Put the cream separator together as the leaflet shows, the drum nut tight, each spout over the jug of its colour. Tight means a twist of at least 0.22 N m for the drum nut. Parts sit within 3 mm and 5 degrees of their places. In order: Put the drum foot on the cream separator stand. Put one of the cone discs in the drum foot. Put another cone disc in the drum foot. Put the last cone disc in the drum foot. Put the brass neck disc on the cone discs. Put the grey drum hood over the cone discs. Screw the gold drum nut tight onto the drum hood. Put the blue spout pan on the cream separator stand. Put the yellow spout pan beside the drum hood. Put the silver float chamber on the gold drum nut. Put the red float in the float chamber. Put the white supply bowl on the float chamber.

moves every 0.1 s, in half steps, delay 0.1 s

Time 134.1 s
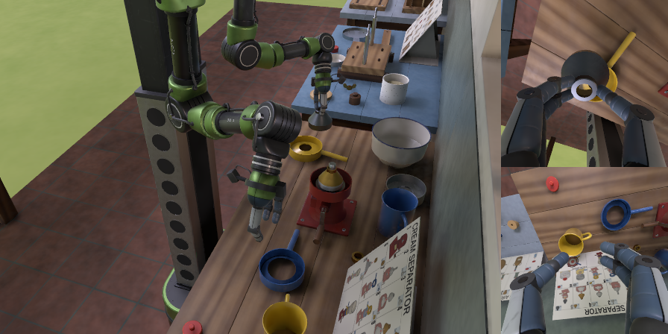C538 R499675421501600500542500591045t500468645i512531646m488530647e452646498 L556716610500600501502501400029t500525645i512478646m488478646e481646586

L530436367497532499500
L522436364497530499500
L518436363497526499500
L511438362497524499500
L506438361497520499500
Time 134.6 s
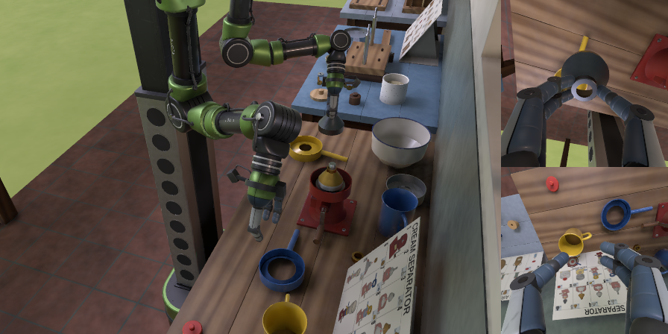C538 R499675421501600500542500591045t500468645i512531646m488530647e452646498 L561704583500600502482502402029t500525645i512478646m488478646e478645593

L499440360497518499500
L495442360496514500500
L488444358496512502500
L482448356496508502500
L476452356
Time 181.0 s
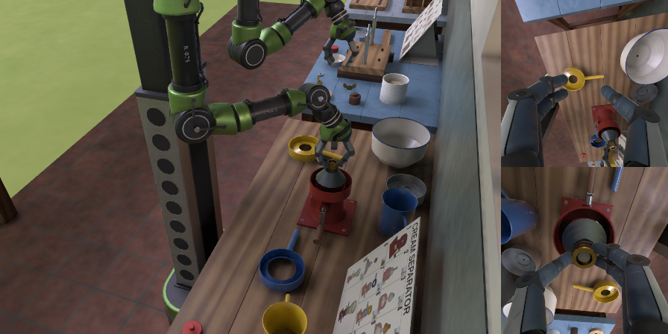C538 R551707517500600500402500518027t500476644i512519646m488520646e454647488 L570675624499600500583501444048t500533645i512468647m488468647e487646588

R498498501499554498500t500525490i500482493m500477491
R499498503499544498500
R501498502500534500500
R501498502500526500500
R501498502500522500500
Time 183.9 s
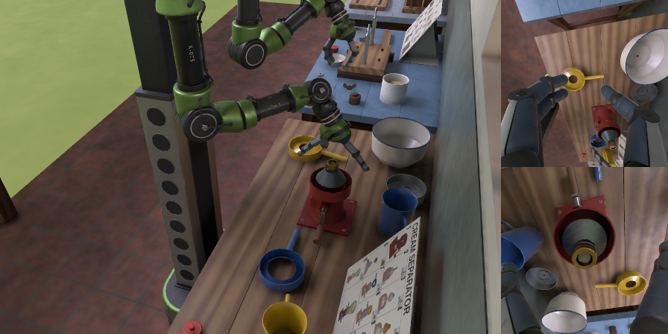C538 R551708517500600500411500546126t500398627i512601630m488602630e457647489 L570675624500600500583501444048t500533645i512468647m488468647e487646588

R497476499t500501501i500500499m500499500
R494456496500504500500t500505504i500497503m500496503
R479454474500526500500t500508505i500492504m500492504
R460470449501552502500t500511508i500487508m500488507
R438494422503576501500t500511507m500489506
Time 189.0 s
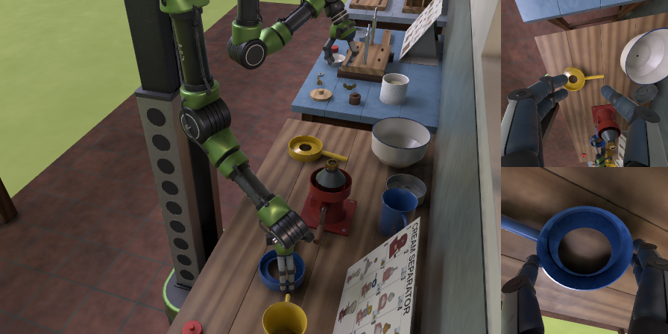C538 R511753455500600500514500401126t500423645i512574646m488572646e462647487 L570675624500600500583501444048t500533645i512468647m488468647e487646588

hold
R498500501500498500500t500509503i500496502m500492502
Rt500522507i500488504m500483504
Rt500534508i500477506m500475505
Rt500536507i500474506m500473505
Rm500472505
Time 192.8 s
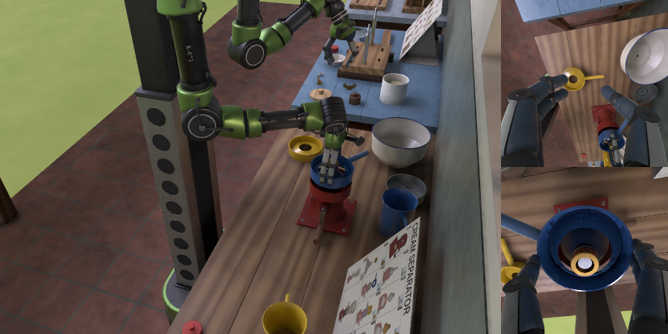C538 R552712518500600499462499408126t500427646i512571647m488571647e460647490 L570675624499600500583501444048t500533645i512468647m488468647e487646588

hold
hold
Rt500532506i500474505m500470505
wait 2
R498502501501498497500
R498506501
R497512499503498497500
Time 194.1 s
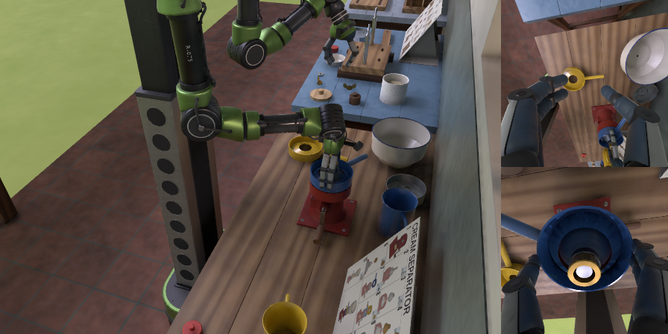C538 R552716518502600500462501407126t500427646i512571647m488571647e459647490 L570675624500600500583501444048t500533645i512468647m488468647e487646588

hold
R497500499
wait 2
Rt500519505i500485504m500482504
Rt500503501i500497501m500497501
Rt500499500i500501500m500501500
R498500501502498499500t500498500i500503500m500503500
Rt500498499i500503499m500503499
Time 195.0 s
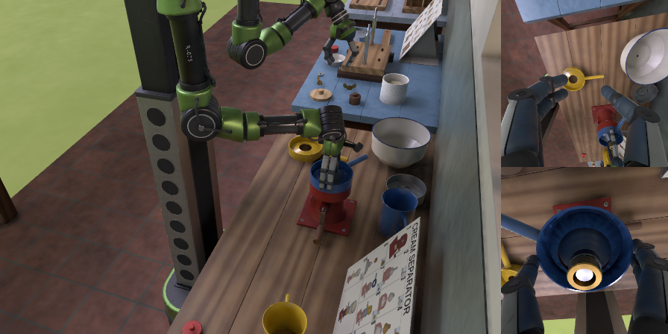C538 R552717518502600500462501407126t500424645i512573647m488573646e459647490 L570675624499600500583501444048t500533645i512468647m488468647e487646588

Rt500495497i500505497m500506497
R497500499i500505497
Rt500497499m500504498
Lt500501500m500499500
Lt500511502i500489502m500489502
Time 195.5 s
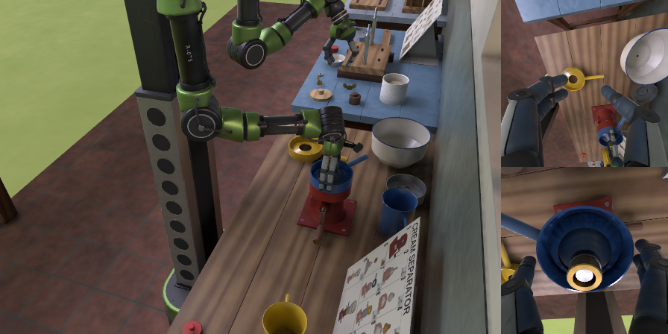C538 R552717518503600501463502407126t500419642i512579644m488579644e459647490 L570675624499600500583501444048t500533645i512468647m488468647e487646588

Lt500535500i500469500m500469500
Lt500555490i500450493m500450493
Lt500554483i500442481m500442481
Lt500538481i500458481m500458481
Lt500519487i500477486m500477486
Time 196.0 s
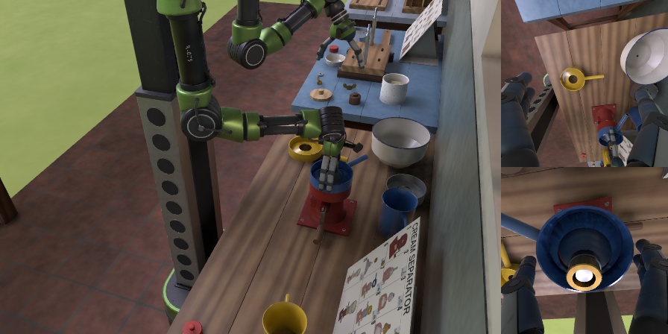C538 R552717518503600501463502407126t500419643i512579644m488579643e459647490 L570675624499600500583501444126t500595633i512406635m488406635e487646588

hold
hold
R498476501 L488520492500512500500t500495503i500504502m500504502
R498450501 L477542486500528500500t500487509i500513508m500513508
R498428501 L462574476500546500500t500487509
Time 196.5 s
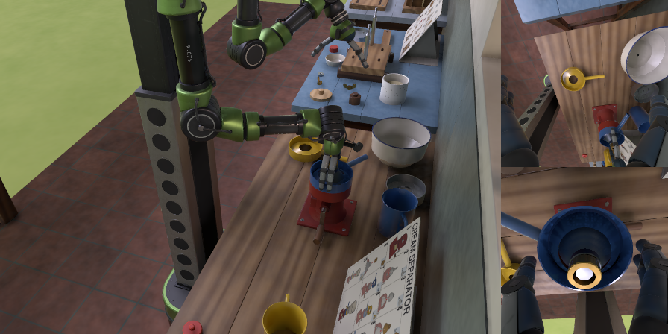C538 R552714518503600501463502407126t500419643i512579644m488579643e459647490 L569677623499600500580501440126t500596632i512403632m488403632e486646588

R494418496 L452594472500560500500t500488508i500512508m500512508
R487420479 L445610466499568498500t500495504i500510507m500510507
R478426457498498501500t500508503i500497502m500497502 L442616463499570498500t500496503i500506504m500506504
R467436425t500516503i500489503m500490503 L441620461499570498500t500496503i500506504m500506504
R455446400498500501500i500488503m500489503 L441622461500570500500t500497501i500503501m500503501
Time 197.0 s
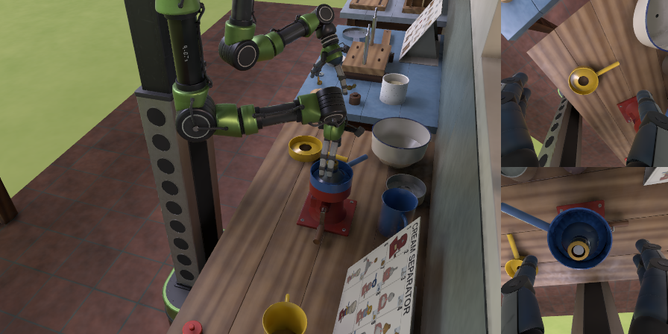C538 R549699512503600500464501407126t500426645i512576645m488576645e455647490 L559699617500600501546501411126t500584640i512417641m488417641e479645583

R447454381500506500500t500512500i500490501m500491501 L441622461500568500500t500492503i500507503m500507503
R442460373501510502500t500511499i500487500m500487500 L443622461498566501500t500497501i500502501m500502501
R440464369499516503500t500511500i500488500m500488500 L443620461498564501500t500493504i500505503m500505503
R440466369499522503500t500512500i500488500m500488500 L444620462500562500500t500502500i500499500m500499500
R440468369499530503500t500512500i500488500m500487500 L447610465500556500500
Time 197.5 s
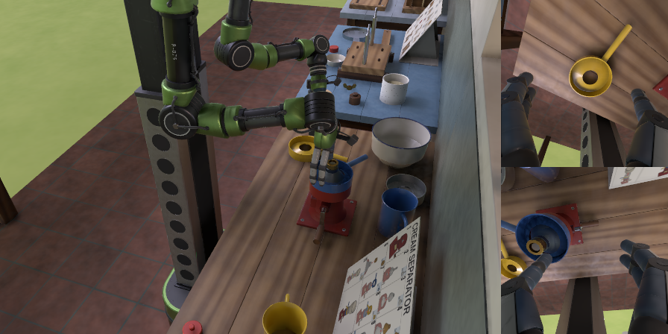C538 R539691487502600501457502410094t500446646i512556647m488557646e447646493 L548723609500600500502500400126t500577644i512422644m488422644e477644583

R438470370498536501500t500512500i500488500m500487500 L453596469500548500500
R436470369496544502500t500512500i500488500m500487500 L462574476500536500500
R432472370497550503500t500512500i500488500m500487500 L472552483500526500500
R428472372499558503500t500512500i500488500m500488500 L483532490500518500500
R423472374499564503500t500512500i500488500m500488500 L491518495
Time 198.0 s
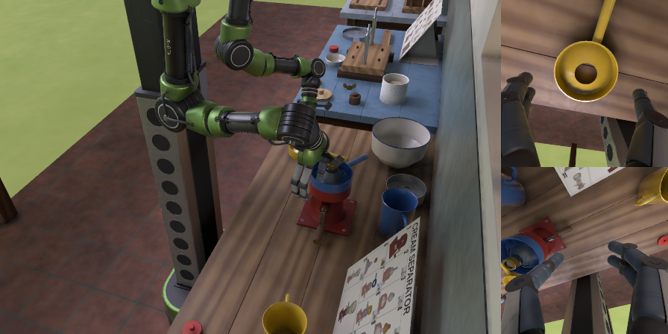C538 R526685461502600501432502427057t500464646i512538647m488538646e446646500 L541738604500600500477500403126t500581642i512421643m488421643e477645584

R420472377499570503500t500512500i500488500m500488500 L495510498
R419472380499574503500t500512500i500488500m500488500 L497504499500502500500
R417470381499578503500t500505500i500488500m500488500
R416470383499580503500t500504500i500495500m500495500 L498500501
R418470389499578503500t500502500i500495500m500495500
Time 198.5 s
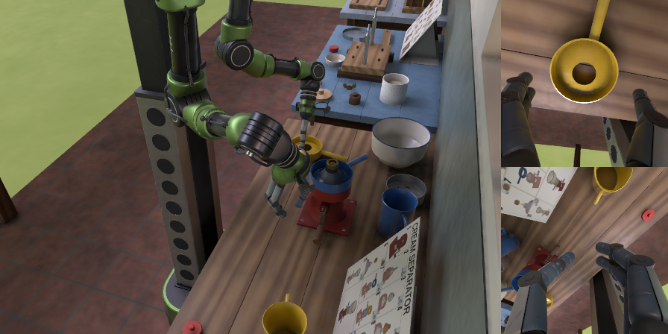C538 R511679437501600501405501468028t500477646i512522647m488522647e451646503 L540739604500600500475500403126t500581642i512421643m488421643e477645584

R425472401499570503500t500506498i500498499m500498499
R440478423498556501500t500501500i500498500m500498500
R456484445498540501500
R470490465498526501500
R483492479498516501500
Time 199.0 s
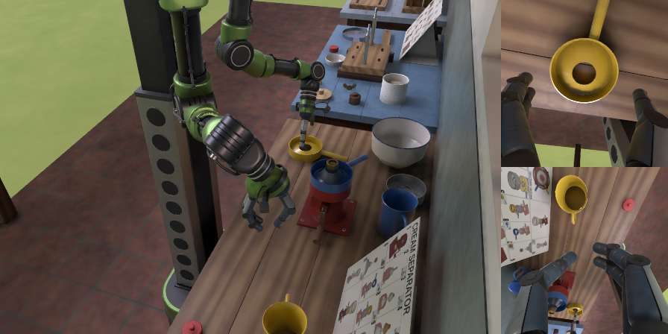C538 R500675422501600500400501505023t500480645i512520647m488520646e455646501 L540739604500600500475500403126t500581642i512421643m488421643e477645584

R491496489
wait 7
R499500503
hold
hold
R499498503
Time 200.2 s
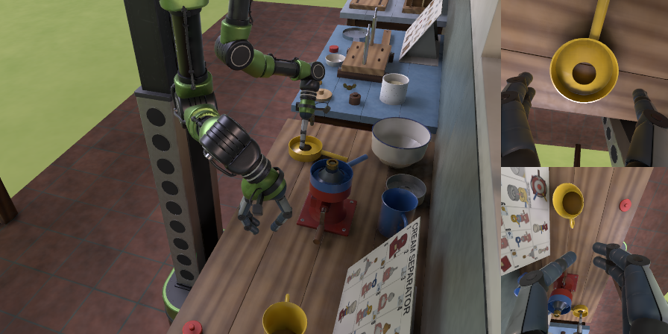C538 R499675421501600500400501508023t500479646i512520647m488520646e456646500 L540739604500600500475500403126t500581642i512421643m488421643e477645584

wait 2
L501516502
L503534501
L503552503
L501560502t500496502i500503502m500503502
L501558502t500495503i500504503m500504503
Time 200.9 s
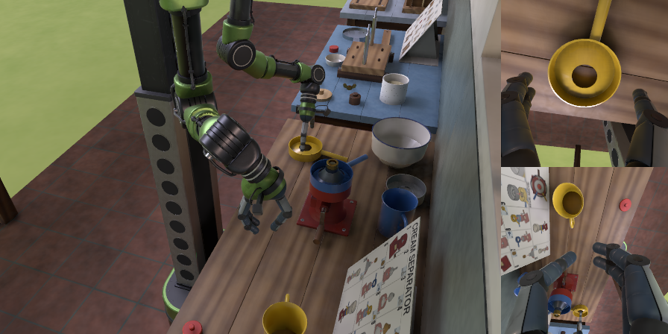C538 R499675421501600500400501508023t500479646i512520647m488520646e456646500 L541745604500600500475500403126t500580642i512421643m488421643e481645586

L498548501
L498532501t500496502i500506502m500506502
Lt500495501i500507501m500507501
Lt500499500
Lt500496502i500503502m500504502
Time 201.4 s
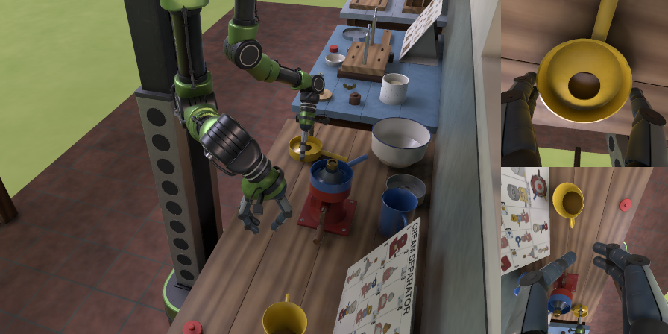C538 R499675421501600500400501508023t500479646i512520647m488520646e456646500 L541753604500600500475500403126t500575645i512428646m488428646e484646588

Lt500483506i500512505m500513505
L500500500499498498500t500469507i500522506m500522506
Lt500465507i500526506m500526506
Lt500465507i500527505m500527505
L501502502500500500500
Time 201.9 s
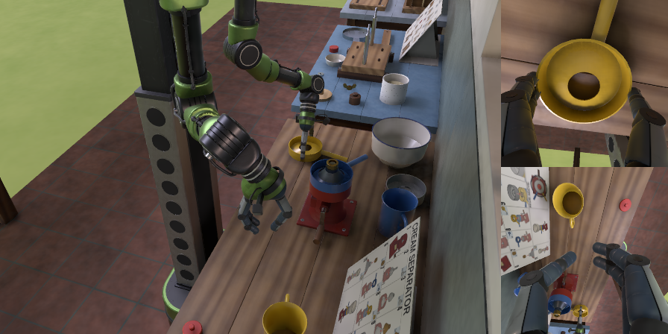C538 R499675421501600500400501508023t500479646i512520647m488520646e456646500 L541752604500600500475500403126t500573646i512429647m488428647e484646588

hold
hold
L499482503
L501464502502506499500
L502456499504528498500
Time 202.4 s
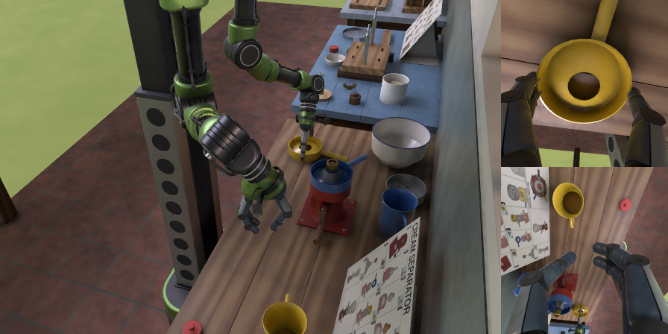C538 R499675421501600500400501508023t500479646i512520647m488520646e456646500 L541751604500600500475500403126t500573646i512429647m488429647e483646587

L502460495507554497500
L506468493509574496500
L509472490509586494500
L514476486509592494500
L517476484506594493500
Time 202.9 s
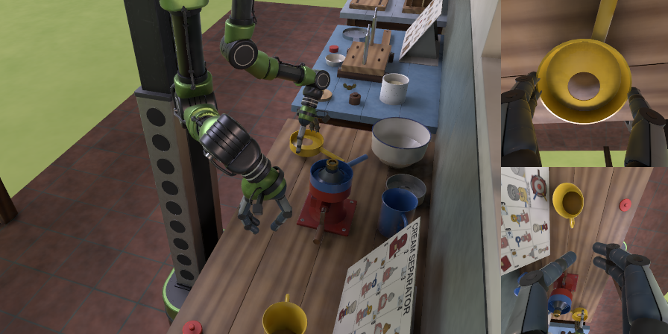C538 R499675421501600500400501508023t500479646i512520647m488520646e456646500 L542744603504600504438506422126t500573646i512429647m488429647e480646589

L520476481504596494500
L523476478502596495500
L524474473500596496500
L525472470501594497500
L524470469499594498500
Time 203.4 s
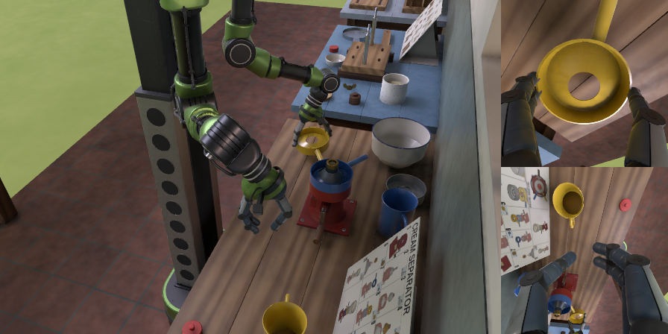C538 R499675421501600500400501508023t500479646i512520647m488520646e456646500 L547740599510599502403510477126t500573646i512429647m488429647e481646593

L522466465500594500500
L523462460498596501500
L521460457501596502500
L521456455501596502500
L521452450502596504500
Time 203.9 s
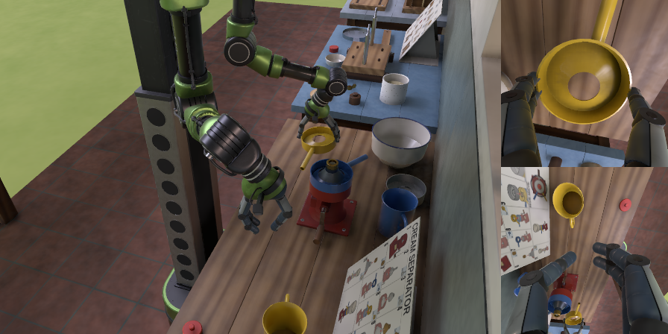C538 R499675421501600500400501508023t500479646i512520647m488520646e456646500 L552733591509599496410510542126t500573646i512429647m488429647e482646596

L519446445502596504500
L516442439502594504500
L514436434503594503500
L512432428503594501500
L507428422503596501500
